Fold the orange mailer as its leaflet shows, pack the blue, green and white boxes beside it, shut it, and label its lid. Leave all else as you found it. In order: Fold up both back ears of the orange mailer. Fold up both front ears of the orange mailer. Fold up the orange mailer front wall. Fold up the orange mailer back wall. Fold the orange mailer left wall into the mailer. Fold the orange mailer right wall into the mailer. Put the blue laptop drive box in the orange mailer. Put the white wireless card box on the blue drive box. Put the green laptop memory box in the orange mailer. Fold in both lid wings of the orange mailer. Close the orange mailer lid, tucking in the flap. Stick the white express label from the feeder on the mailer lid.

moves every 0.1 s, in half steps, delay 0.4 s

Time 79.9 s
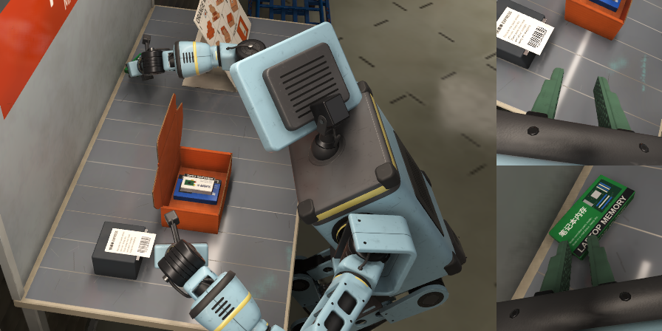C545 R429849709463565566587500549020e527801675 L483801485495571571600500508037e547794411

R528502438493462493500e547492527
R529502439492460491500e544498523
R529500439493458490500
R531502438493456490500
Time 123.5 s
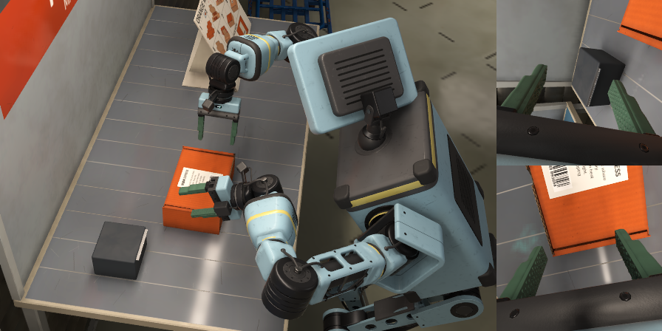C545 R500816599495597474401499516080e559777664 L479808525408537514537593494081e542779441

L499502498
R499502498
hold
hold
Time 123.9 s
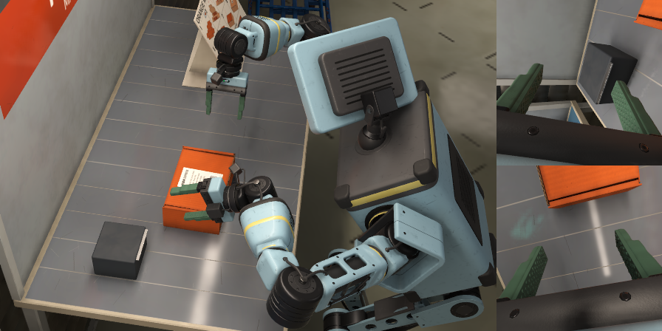C545 R503811613495597474401500516080e566777672 L478807523408537514537593494081e543780440

hold
hold
hold
hold
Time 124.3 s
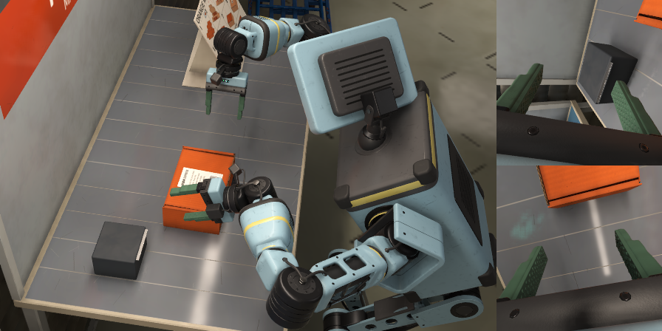C545 R503811613496597475401500516080e566777672 L477807524408537514537593494081e543780440

hold
hold
hold
hold
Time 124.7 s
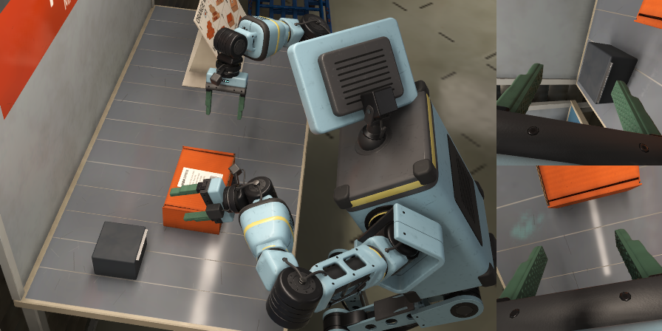C545 R503811613496597475401500516080e566777672 L477808523408537514537593494081e543780440

hold
hold
hold
hold
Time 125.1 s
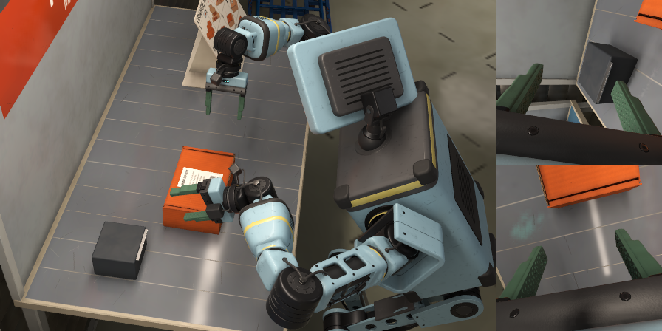C545 R503811613496597475401500516080e566777672 L477808523408537514537593494081e543780440

done
